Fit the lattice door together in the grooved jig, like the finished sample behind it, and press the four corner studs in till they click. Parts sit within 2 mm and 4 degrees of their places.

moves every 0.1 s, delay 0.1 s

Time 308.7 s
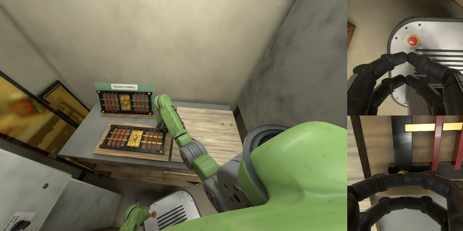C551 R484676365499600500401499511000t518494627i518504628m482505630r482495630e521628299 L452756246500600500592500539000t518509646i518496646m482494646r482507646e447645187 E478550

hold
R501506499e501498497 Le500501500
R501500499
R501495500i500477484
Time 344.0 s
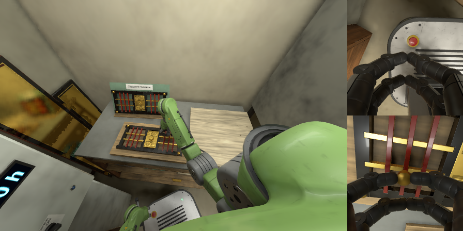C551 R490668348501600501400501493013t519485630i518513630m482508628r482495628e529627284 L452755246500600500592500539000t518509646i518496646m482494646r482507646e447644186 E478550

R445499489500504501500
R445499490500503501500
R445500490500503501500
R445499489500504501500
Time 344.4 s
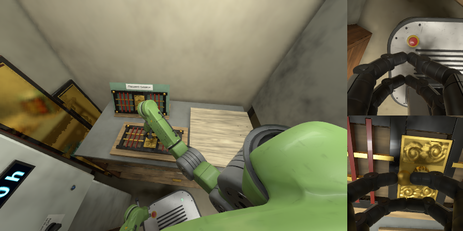C551 R464668343501600500400501499013t519485630i518513630m482508628r482495628e515626289 L452755245500600500592500539000t518509646i518496646m482494646r482507646e447644186 E478550

R445499489500504501500
R445499489500504501500e467489508
R446499489500504501500
R446499489501503502500
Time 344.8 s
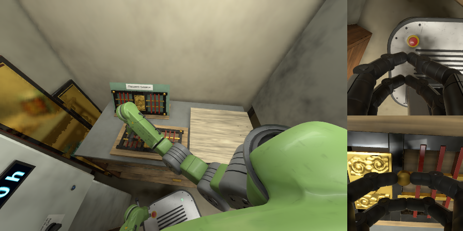C551 R442668338502600499400502505013t519485630i518513630m482508628r482495628e500622293 L452755245500600500592500539000t518509646i518496646m482494646r482507646e448644186 E478550

R446500490501503502500
R449503490501504502500
R454505491
R465505493500502502500
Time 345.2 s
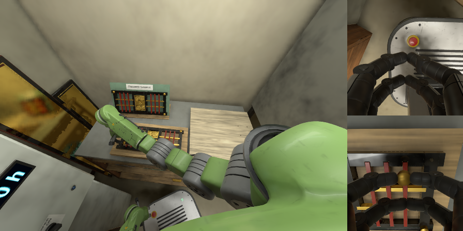C551 R423669334501600500400501509013t519485630i518513630m482508628r482495628e489617295 L452755245500600500592500539000t518509646i518496646m482494646r482507646e448644186 E478550

R477503496500502502500
R490502498
hold
R501500500
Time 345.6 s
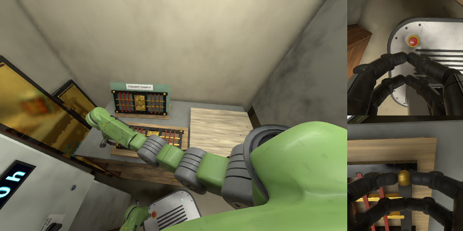C551 R414671333500600500401500511013t519485630i518513630m482508628r482495628e482612295 L452755245500600500592500539000t518509646i518496646m482494646r482507646e448644186 E478550

hold
hold
R501502501
R501505501
R502506501
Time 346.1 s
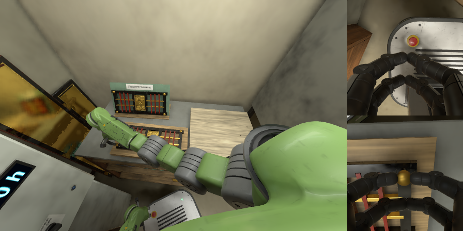C551 R414672333500600500401500511013t519485630i518513630m482508628r482495628e482613296 L452755245500600500592500539000t518509646i518496646m482494646r482507646e448644186 E478550

R502505501
R502503501
R501501501
R499500500
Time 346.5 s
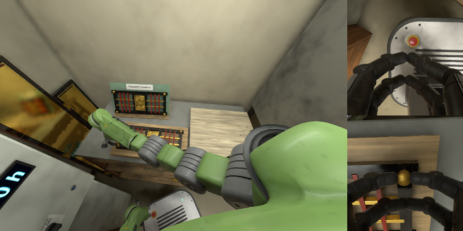C551 R414674334500600500401500511013t519485630i518513630m482508628r482495628e482613296 L452755245500600500592500539000t518509646i518496646m482494646r482507646e448644186 E478550

R498500498
R500500496
R503500496
R504500498
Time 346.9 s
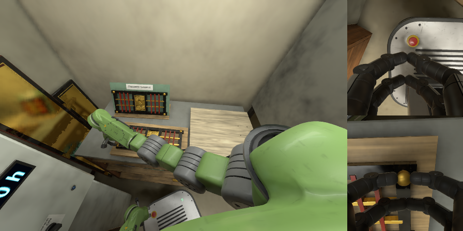C551 R414674333500600500401500511012t519485630i518513630m482508628r482495628e481613296 L452755245500600500592500539000t518509646i518496646m482494646r482507646e448644186 E478550

R504499501
R502500503
R500500502
R500501500
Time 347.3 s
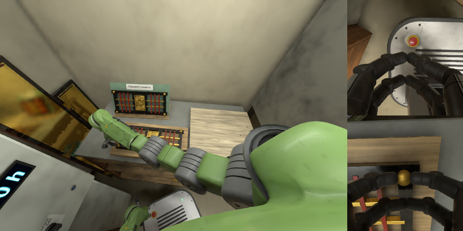C551 R414675334500600500401500511013t519485630i518513630m482508628r482495628e482613296 L452755245500600500592500539000t518509646i518496646m482494646r482507646e448644186 E478550

R500501499
R501501498
hold
hold
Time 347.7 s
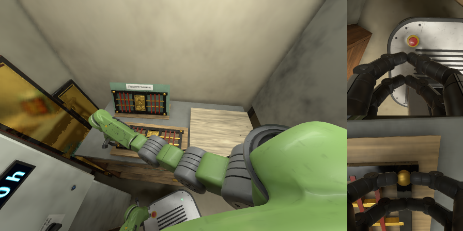C551 R414675333500600500401500511013t519485630i518513630m482508628r482495628e482613296 L452755245500600500592500539000t518509646i518496646m482494646r482507646e448644186 E478550

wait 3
R502499500
R503499500
hold
hold
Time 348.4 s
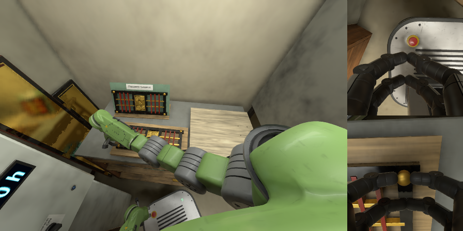C551 R415675333500600500401500511013t519485630i518513630m482508628r482495628e482614295 L452755245500600500592500539000t518509646i518496646m482494646r482507646e448644186 E478550

hold
R501501499
R501503500
hold
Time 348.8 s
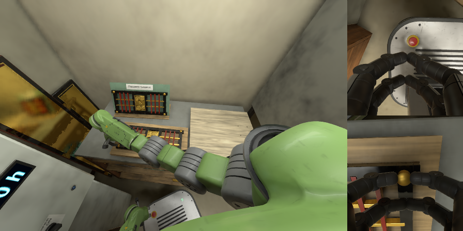C551 R415676333500600500401500511013t519485630i518513630m482508628r482495628e482614295 L452755245500600500592500539000t518509646i518496646m482494646r482507646e448644186 E478550

R501501501
R500500500
R500500499
R501500497
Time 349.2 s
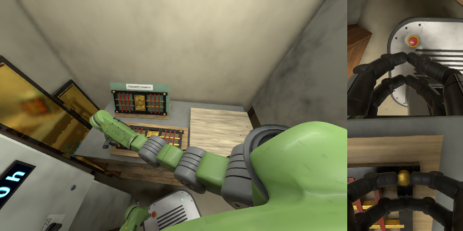C551 R414677334500600500401500511013t519485630i518513630m482508628r482495628e482614296 L452755245500600500592500539000t518509646i518496646m482494646r482507646e448644186 E478550

R502500497
R503499499
R504499501
R503500501
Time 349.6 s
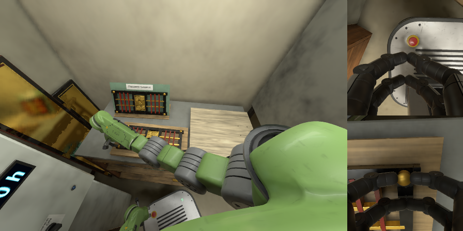C551 R415677333500600500401500511013t519485630i518513630m482508628r482495628e482615295 L452755245500600500592500539000t518509646i518496646m482494646r482507646e448644186 E478550

R501501500t500504498i501494497m500497499r500502499
Rt500501499i500498499m500499499r500501499
Rt500499500i500501500m500501500r500499500
Rt500498500r500499500
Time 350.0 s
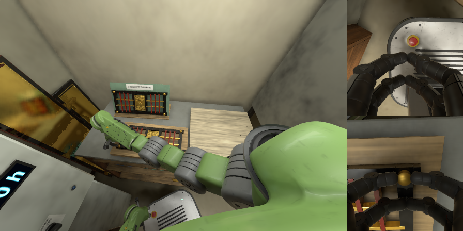C551 R415677333500600500401500511014t519485630i518514631m482508628r482495628e482614295 L452755245500600500592500539000t518509646i518496646m482494646r482507646e448644186 E478550

Rt500498500i500501500m500502500r500498500
Rt500497500i500502500m500503500r500497500
Rt500495500i500505500m500508501r500492501
Rt500498500i500505499m500508501r500489501
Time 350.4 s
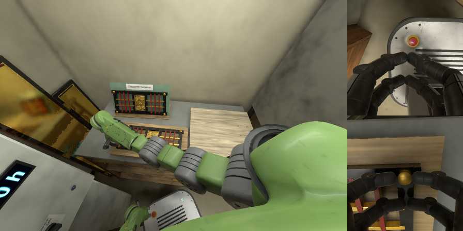C551 R415677333500600500401500511019t519482630i518517631m482510628r482492628e482614295 L452755245500600500592500539000t518509646i518496646m482494646r482507646e448644186 E478550

Ri500503500m500507502r500490502
hold
Ri500499500m500503501
R501497500i500499500
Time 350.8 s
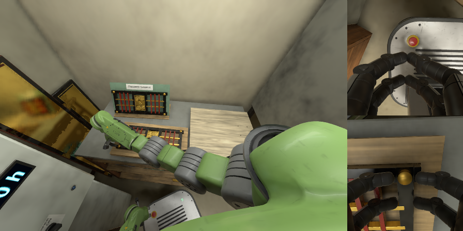C551 R415677333500600500401500511024t519480630i518520631m482518630r482482630e482614295 L452755245500600500592500539000t518509646i518496646m482494646r482507646e448644186 E478550

R501494500m500501501
R501490499
R501488499
R501491499
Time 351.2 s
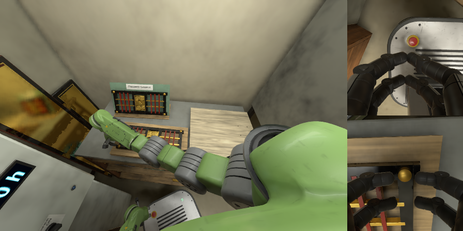C551 R415674333500600500401500511023t519480630i518519631m482519631r482481630e482614295 L452755245500600500592500539000t518509646i518496646m482494646r482507646e448644186 E478550

hold
hold
Rt499503500i500497500m500497500r500502500
R501499500t499505500i500495500m500495500r500504500
Ri500495500m500495500r500504500
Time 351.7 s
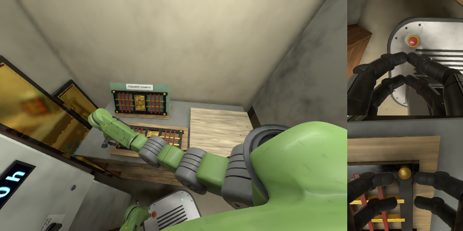C551 R415673333500600500401500511022t519481630i518519631m482519631r482481630e482614295 L452755245500600500592500539000t518509646i518496646m482494646r482507646e448644186 E478550

Rt500504500i500495500m500495500r500504500
Ri500495500m500495500r500504501
Rt500503500i500495500m500495500r500504500
Rt500503500i500495500m500495500r500505500
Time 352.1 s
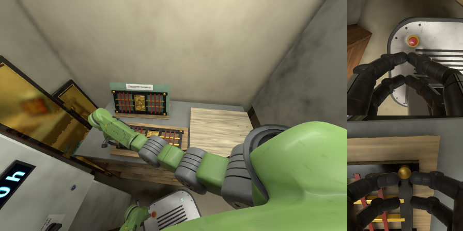C551 R415673333500600500401500511011t518486630i518513631m482513631r482486630e482613295 L452755245500600500592500539000t518509646i518496646m482494646r482507646e448644186 E478550

Rt500504500i500495500m500495500r500505500
Rt500504500i500495500m500495500r500505500
Rt500504500i500495500m500495500r500505500
Rt500504500r500504500
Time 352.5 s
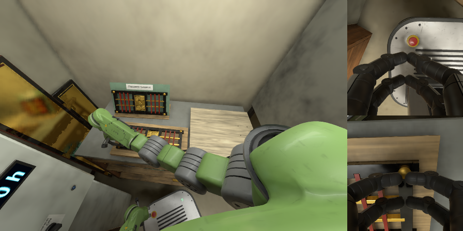C551 R415673333500600500401500511000t518491630i518507631m482507631r482492631e482613295 L452755245500600500592500539000t518509646i518496646m482494646r482507646e448644186 E478550

R501501499t500504500
R501503499t500501499i500497498m500497498r500503498
R501505500t500502498i500495497m500494497r500505497
R501505500
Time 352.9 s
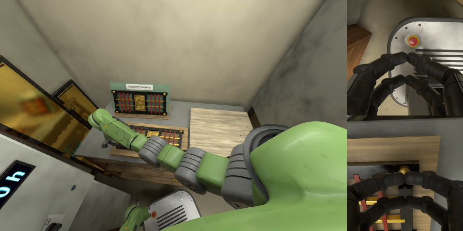C551 R415674333500600500401500511000t518493631i518506632m482506632r482493632e482614295 L452755245500600500592500539000t518509646i518496646m482494646r482507646e448644186 E478550

R501505500m500495497
R502507499t500508495i500487492m500487491r500513491
R502509499t500513491i500480485m500478483r500522484
R502510499t500516490i500476482m500475479r500525480
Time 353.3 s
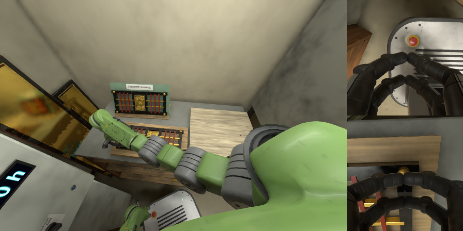C551 R414675334499600500401499511000t518493629i518504629m482505631r482494631e482614296 L452756246500600500592500539000t518509646i518496646m482494646r482507646e447644186 E478550

R502511499500500499500
R502512499
hold
hold
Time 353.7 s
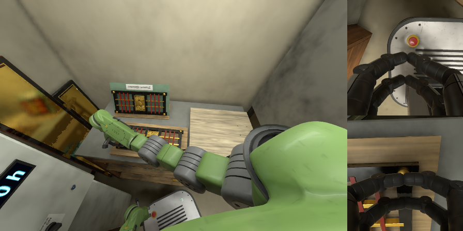C551 R413676334499600500401499511000t518493628i518505629m482504630r482495630e481613297 L452756246500600500592500539000t518509646i518496646m482494646r482507646e447644187 E478550

R503506499m500476480
R503500499
R502495499
R502490499r500524481
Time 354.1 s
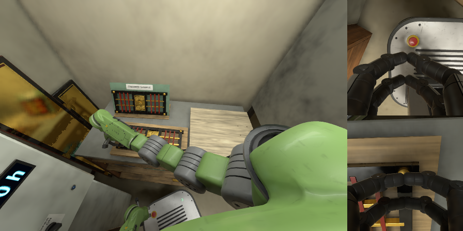C551 R414675334500600499401500511000t518494629i518505630m482504630r482495630e482614296 L452756246500600500592500539000t518509646i518496646m482494646r482507646e448644186 E478550

R502486499t500511492i500482487m500482487r500518487
R502485499t500504497i500494495m500494495r500507495
R502483499t500493501i500508500m500508500r500493500
R502478500500502500500t500498500i500504500m500504500r500497500
